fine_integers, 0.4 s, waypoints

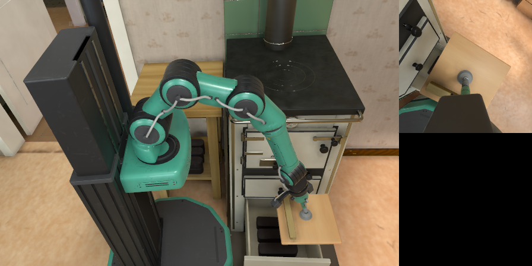R 546 -44 509, 32 2 -95, 46 -88 14, 0. Camera 213 -630 1493, -3 74 -68, 100 -3 -8
54645,-4395,50865,29383,7625,4936,0

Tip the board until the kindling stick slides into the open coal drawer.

54691,-4383,50577,29352,7617,5009,0
